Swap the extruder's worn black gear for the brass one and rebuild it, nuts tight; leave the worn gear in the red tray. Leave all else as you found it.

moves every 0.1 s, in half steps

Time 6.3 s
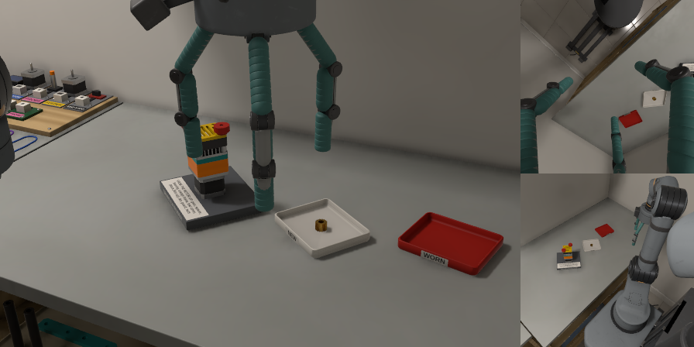C528 R497573385501600501411500546128e441481381

hold
R497500501 B500499500
R492500504 B500497500
R490500505 B500494500
R485500508 B500491500
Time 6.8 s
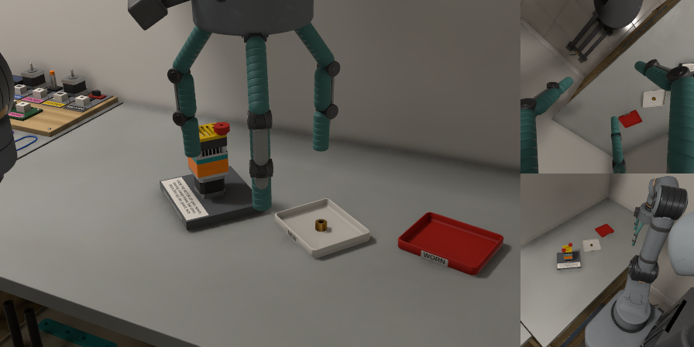C528 R497573386501600501411500546128e441481381

R482500511 B500488500
R477500512 B500487500
R476500511 B500486500
R475500513 B500486500
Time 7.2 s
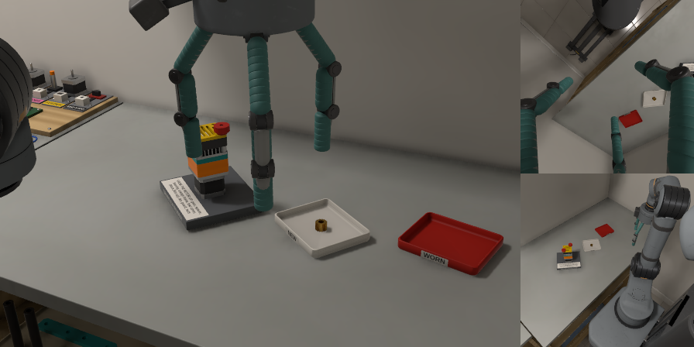C528 R497573385501600501411501547128e441480379

R477500514 B500486500
R479500512 B500488500
R482500509 B500490500
R486500506 B500493500
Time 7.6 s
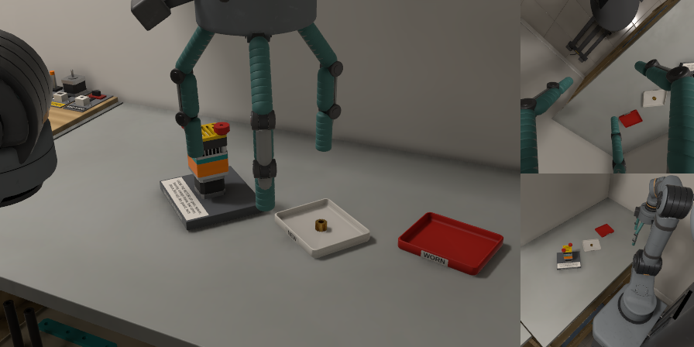C528 R498573385501600501411501546128e442480377

R491500503 B500495500
R497500503
hold
hold
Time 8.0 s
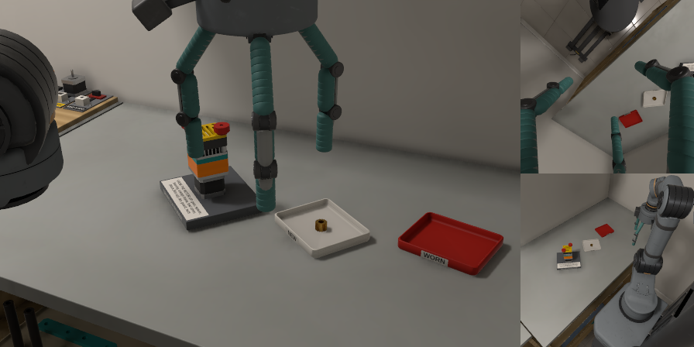C528 R498573385501600501411500546128e442480377

hold
hold
R499500502500502500460
R496502513500514500460
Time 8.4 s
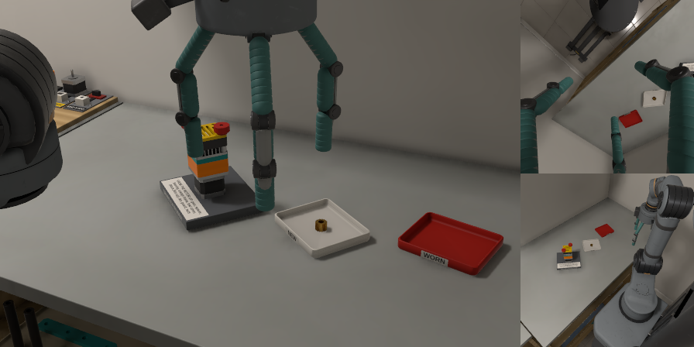C528 R497573386501600501412500547127e442480377

R490502531500530500460
R483504560500554500460
R475508587500578500460
R470510604500594500460
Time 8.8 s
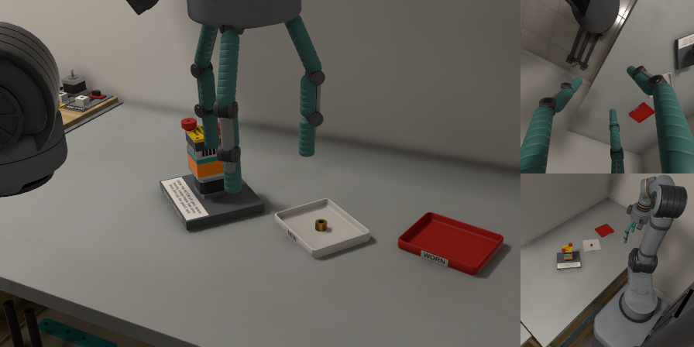C528 R494574397501600501436500577095e440480384

R467510611500602500460
R467510611500604500460
R467510611500604500460
R467510613500604500466
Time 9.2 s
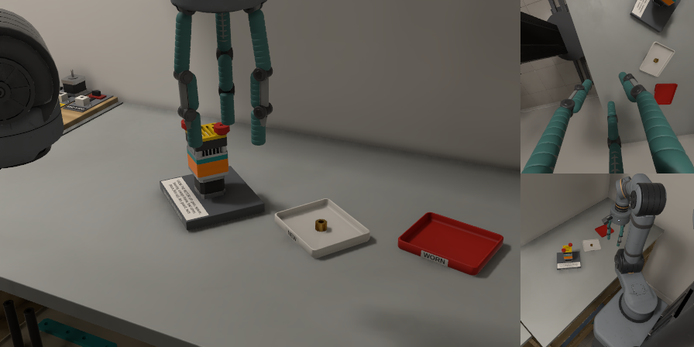C528 R487576422500600500508500600059e438480399

R467512613501606498500
R467512611501606498500
R467510611501604498500
R469510612501604498500
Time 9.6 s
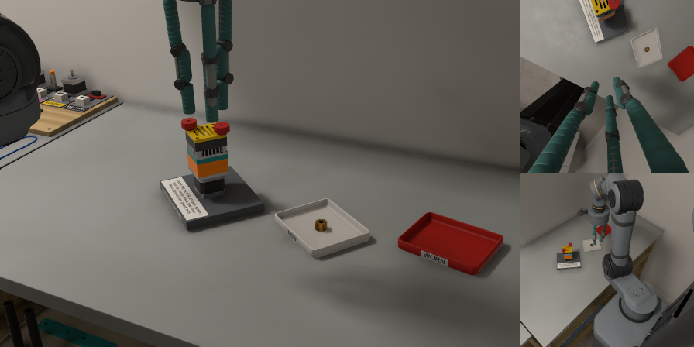C528 R480578446500600499576500565034e436481416

R469512612501604498500
R467514611503606499500
R467514611503604497500
R469512606501592496500
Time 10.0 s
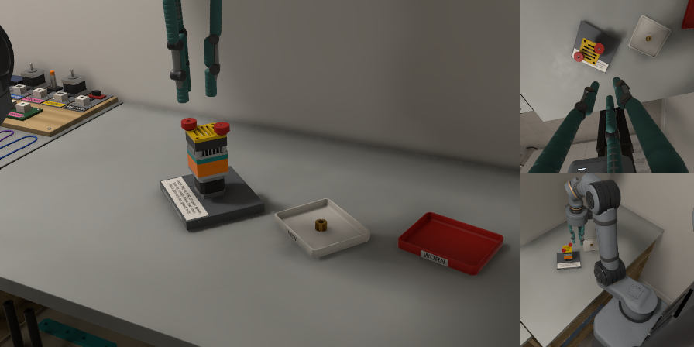C528 R474581467499600500600501502034e435485432

R475512595501574498500
R484514566503548499500
R491514537503524499500
R498508514
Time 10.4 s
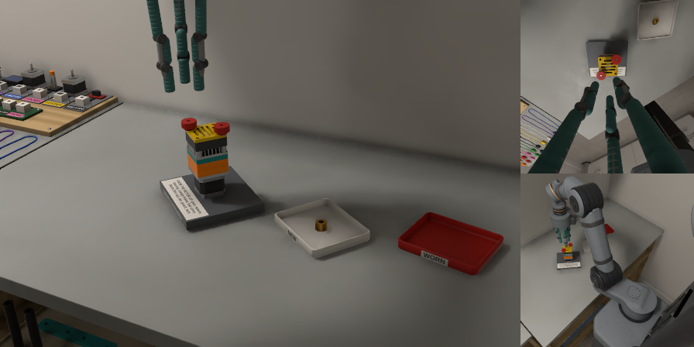C528 R468584486500600499589499455034e434489443

R501506504502502501500
hold
hold
hold
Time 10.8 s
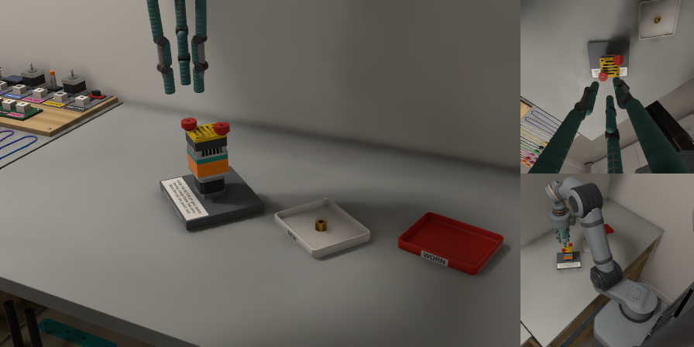C528 R468585486500600500589500454034e434490444

hold
R499510502500504500500
R500522506500508500500
R500538513500512500500
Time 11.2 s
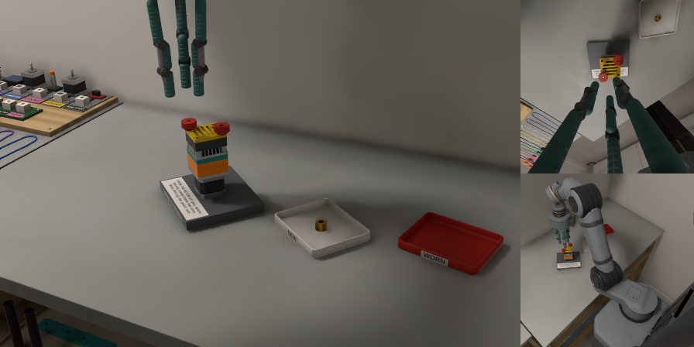C528 R468587487500600500587500452034e435490445

R500548515500514500500
R499542510501510498500
R500528506501506498500
R501514503
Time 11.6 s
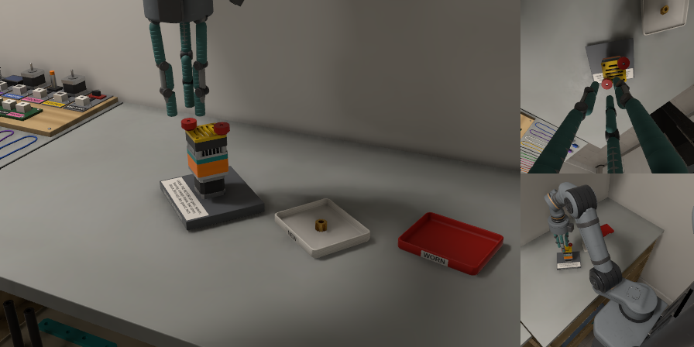C528 R468596489500600500583500445034e436494449

R500508500
R500506500
hold
hold
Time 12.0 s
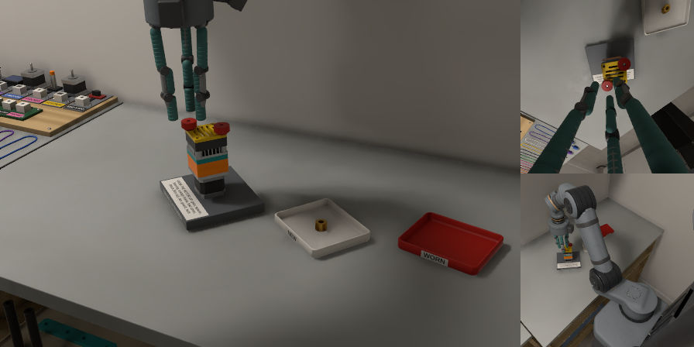C528 R468597489500600500583500445034e437494450

R500500500
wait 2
R500506500500506500500
R500514500500510500500
R498518499
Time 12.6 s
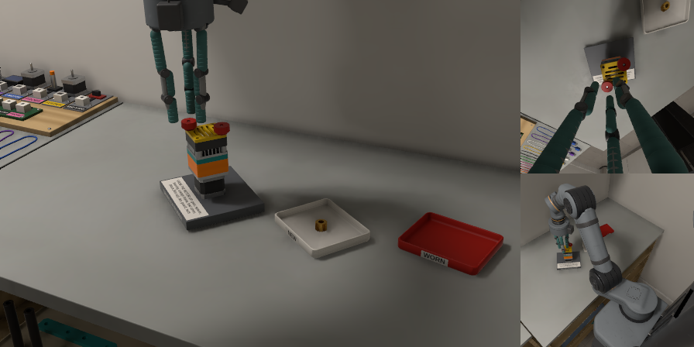C528 R468599489500600500581500442034e437495450

R498518499
R500516500
R502510501502500501481
R502504501
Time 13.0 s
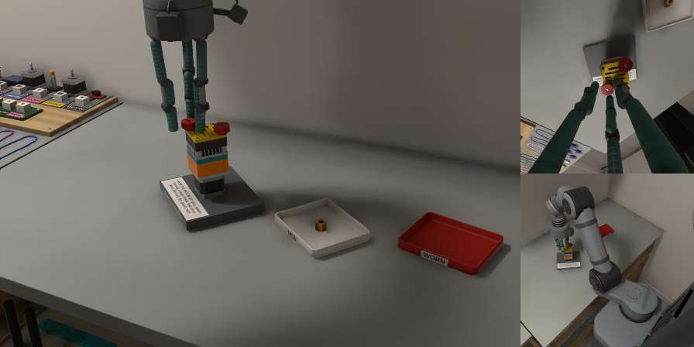C528 R468602489500600500581500441034e438496451

R501502498
hold
hold
hold
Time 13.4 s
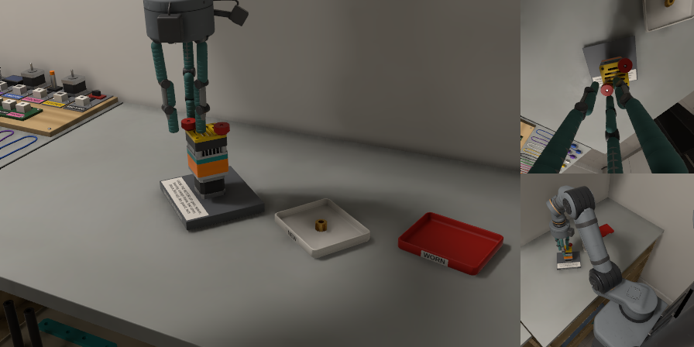C528 R468602489500600501581500441032e438496451

hold
hold
hold
hold
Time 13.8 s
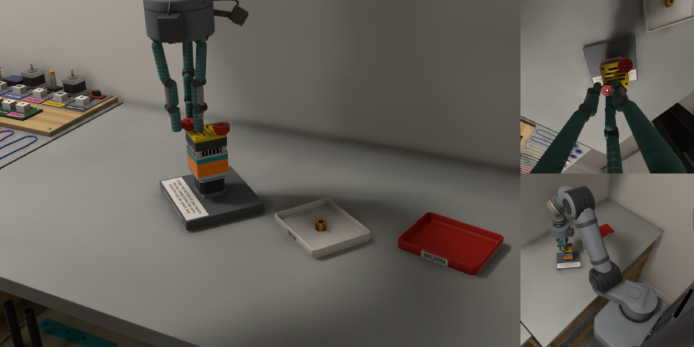C528 R468602489500600501581500441024e438496451

R500498500500492500500
R500498500500452500500
R500498500500406500500
R500498500499384502500
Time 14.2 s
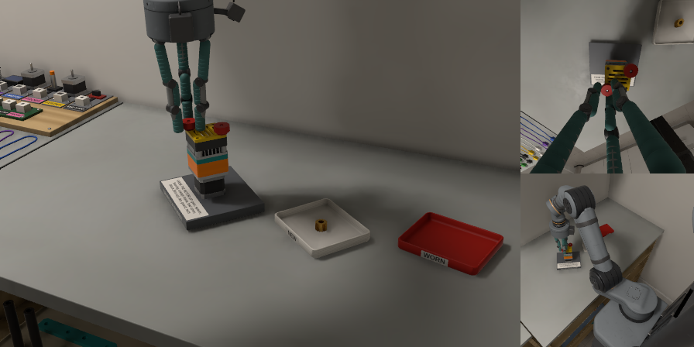C528 R468602489500600501596500473023e438495451

R500498500499380502500
R500498500499380502500
R500498500499382502500
R500498500499382502500
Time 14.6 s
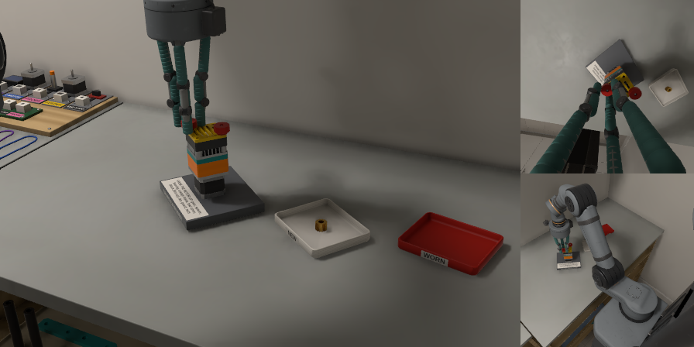C528 R468602489500600500581500558024e441495450

R500498500499380502500
R500498500499380502500
R500498500499382502500
R500498500499382502500
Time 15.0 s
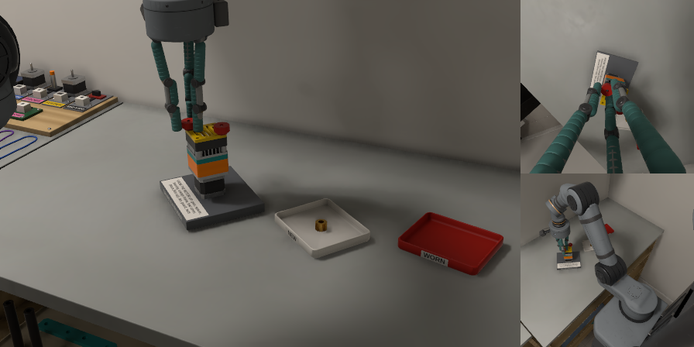C528 R468602489500600500506500600024e443494449

R500498500499382502500
R500498500499380502500
R500498500499380502500
R500498500497382501500
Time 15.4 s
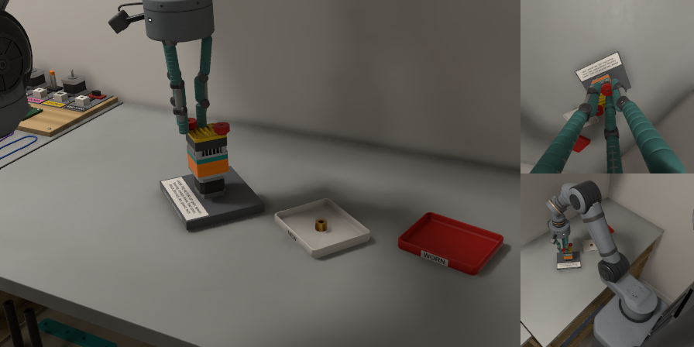C528 R468602489501600501426500567024e445494447

R500498500497382501500
R500498500497380501500
R502498501499380502500
R502498501499382502500
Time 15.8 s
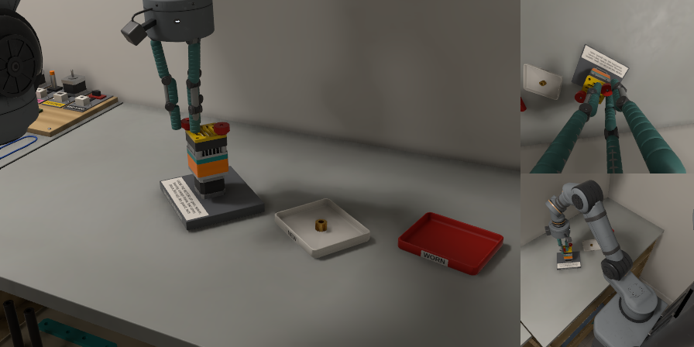C528 R468602489500600500401500484024e447494446

R502498501499382502500
R502498501500380500500
R502498501500380500500
R502498501500380500500
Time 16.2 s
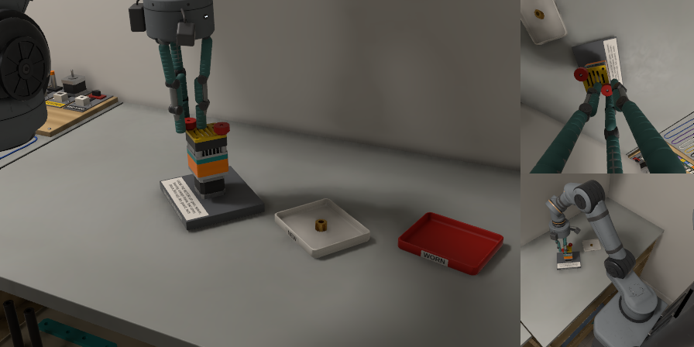C528 R468602489500600500451500413023e448495445

R502498501499380502500
R502498501499382502500
R502498501500390500500
R502498501500430500500
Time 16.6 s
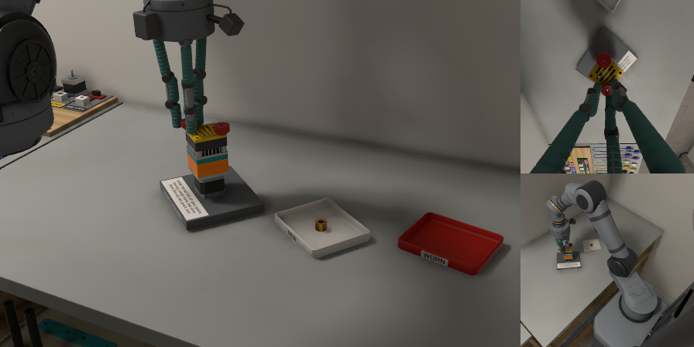C528 R468602489500600500534500406023e449496444

R502498501500474500500
hold
hold
R502498501500548500510
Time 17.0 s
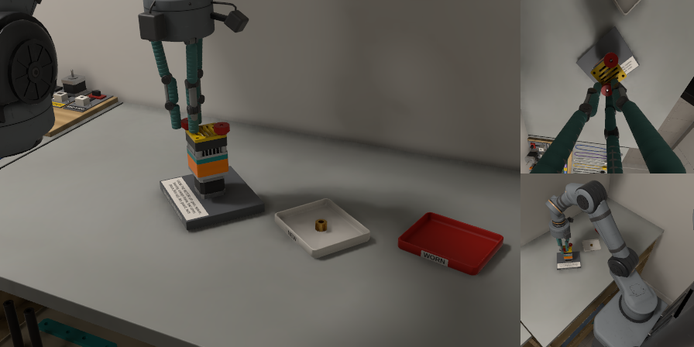C528 R468602489500600500545500411023e450496444

R502498501500598500507
R500500500500616500500
R498502499500616500500
R498500499501614498500
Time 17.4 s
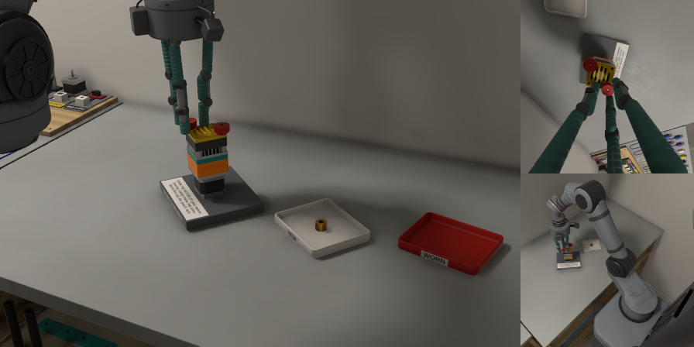C528 R468602489500600500469500405031e449495445

R500500500501614498500
R500500500500614500500
R501500498500616500500
R498500499498616499500
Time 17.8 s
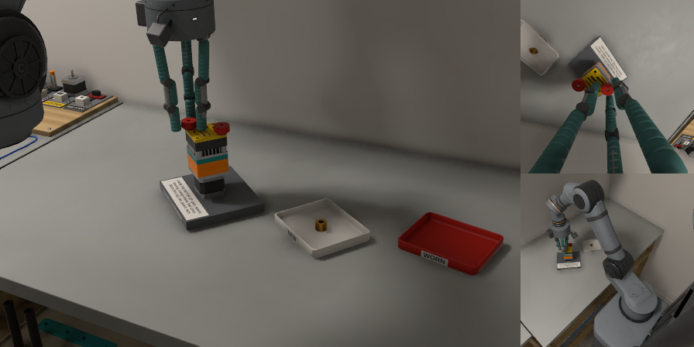C528 R469602489500600500408500462031e447494446

R498500499500614500500
R500500500501614498500
R500500500501614498500
R500500500500614500500
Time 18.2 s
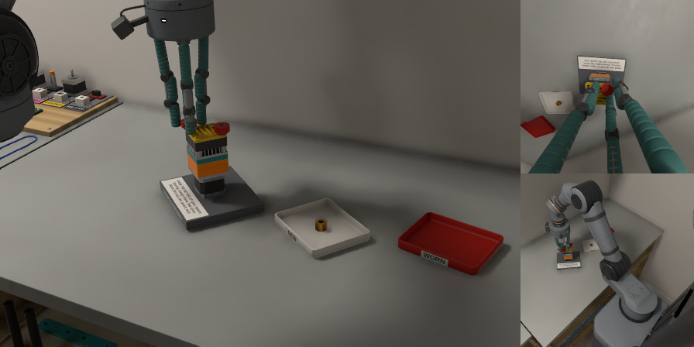C528 R468602489500600500411500545031e445494447

R500500500500614500500
R500500500498614499500
R498500499499614497500
R500500500501616498500
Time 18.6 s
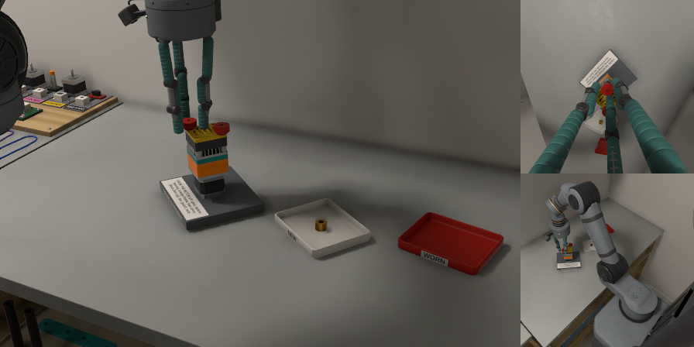C528 R468602489500600499476500597031e444494449

R500500500501614498500
R500500500501614498500
R500500500501614498500
R500500500500614500500
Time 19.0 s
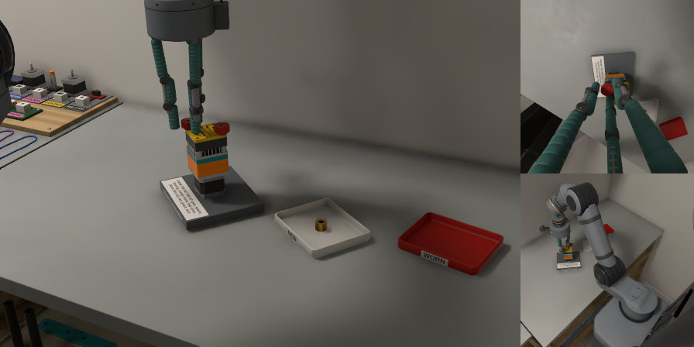C528 R468602489500600500558500582031e441494449

R500500500498614499500
R500500500498614499500
R500500500501614498500
R500500500501616498500
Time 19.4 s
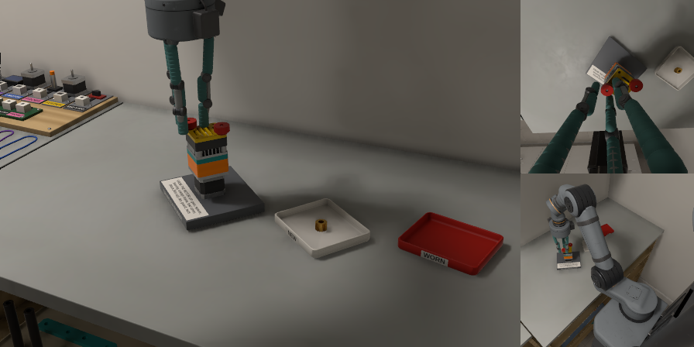C528 R469602489499600500600501510031e439495450

R498500499499608497500
R500500500498566499500
R500500500500516500484e504498499
R500500500500454500500
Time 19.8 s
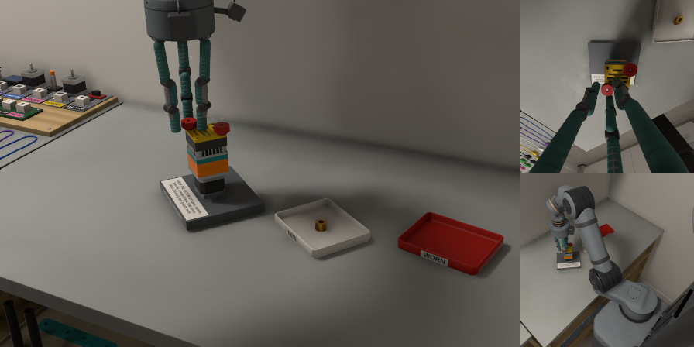C528 R468602489500600500592500461030e438495451

R500500500500404500500
R500500500500384500500
R500500500499382502500
R500500500499380502500
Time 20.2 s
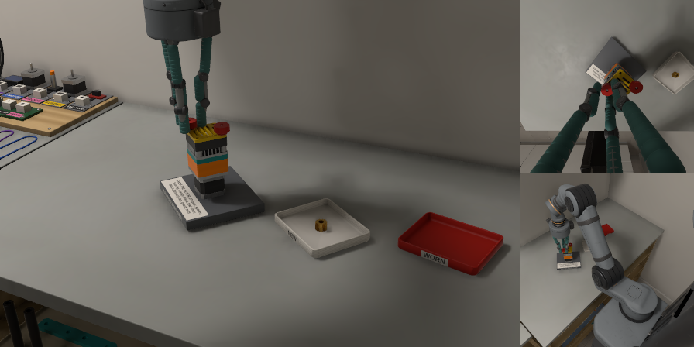C528 R468602489500600500593500537024e440495450

R500500500499380502500
R500500500501380503500
R500500500501382503500
R500500500499382502500
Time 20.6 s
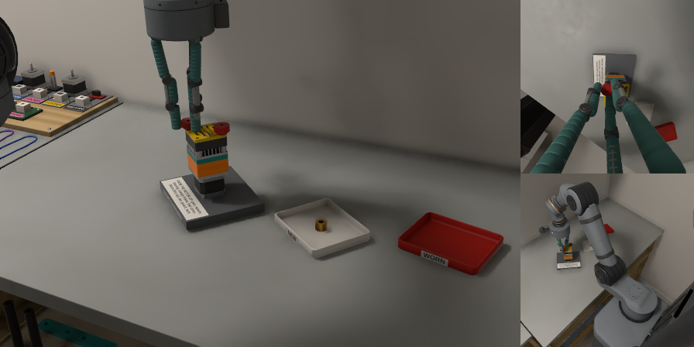C528 R468602489500600500529500596023e442494449

R500500500499380502500
R500500500499380502500
R500500500499382502500
R500500500499382502500
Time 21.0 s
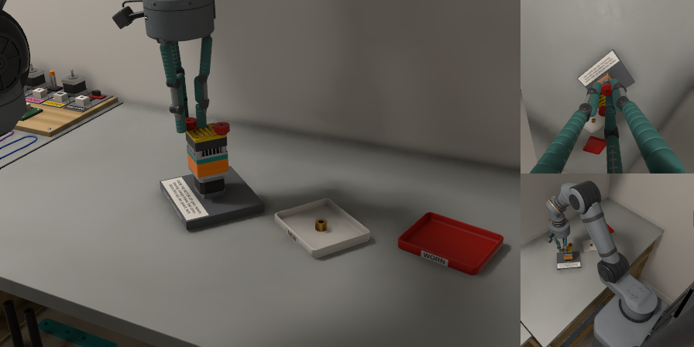C528 R468602489501600500443500582023e444494448

R500500500499382502500
R500500500499380502500
R502500501497380501500
R502500501497380501500
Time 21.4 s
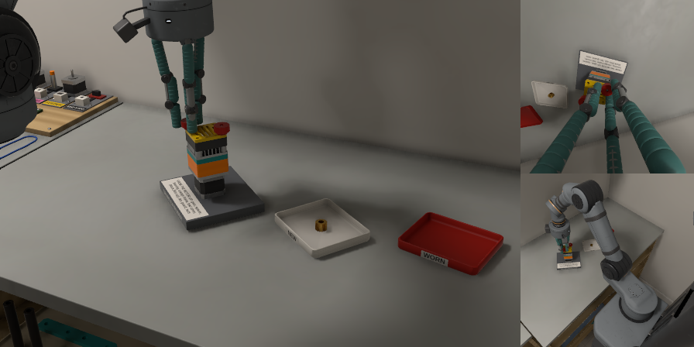C528 R468602489501600500400501507023e446494446

R502500501497382501500
R502500501499382502500
R502500501499380502500
R502500501500380500500
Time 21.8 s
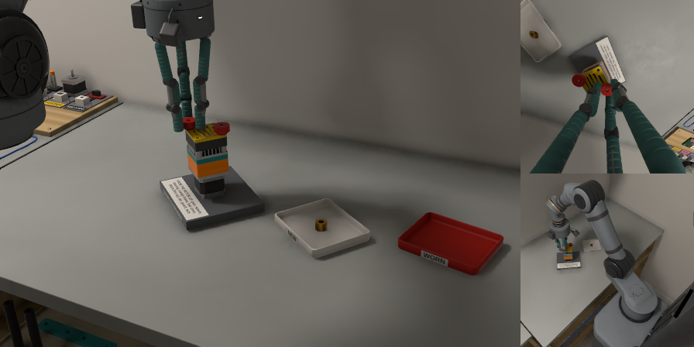C528 R468602489500600500432500427023e448495445

R502500501500380500500
R502500501500382500500
R502500501499382502500
R502500501499380502500
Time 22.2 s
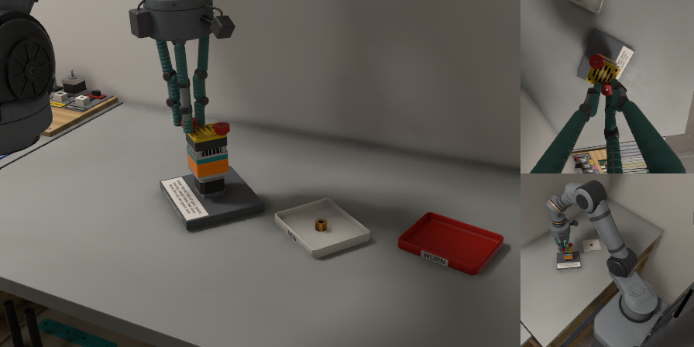C528 R468602489500600500514500401023e449495444

R502500501500388500500
R502500501500430500500
hold
R502500501500496500500
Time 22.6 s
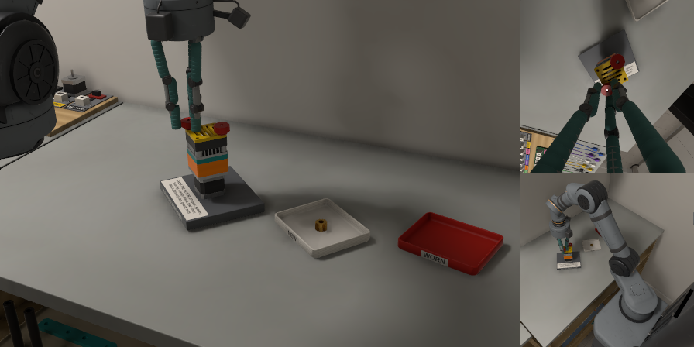C528 R468602489500600500563500422023e450496443

hold
hold
R502500501500546500510
R502500501500592500508
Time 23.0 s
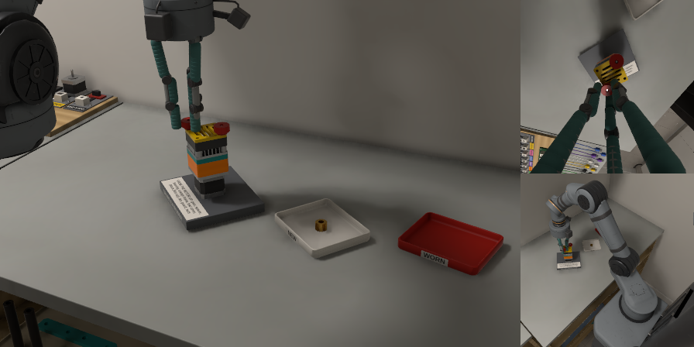C528 R468602489500600500560500420023e450496444

R502500501500610500500
R498500499500612500500
R498500499499610497500
R498500499499610497500
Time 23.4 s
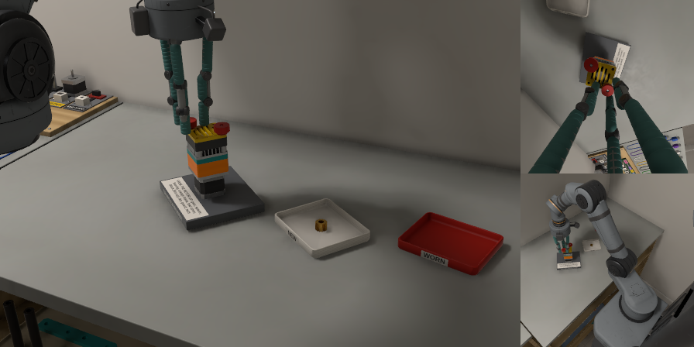C528 R468602489500600500473500404031e449495445

R500500500500610500500
R500500500500610500500
R500500500500610500500
R500500500501610498500
